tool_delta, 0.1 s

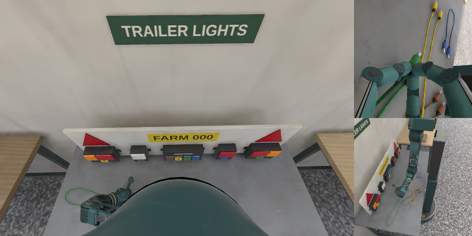R -140 839 103, 83 55 -12, 14 -42 -90, 4, tips 0 -12 153, 6 4 151, -10 6 153. Base. Camera 900, 0 81 58, 100 0 0

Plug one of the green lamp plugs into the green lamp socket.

R502501500503488504496t500504498i498499499m506497498 B500500500
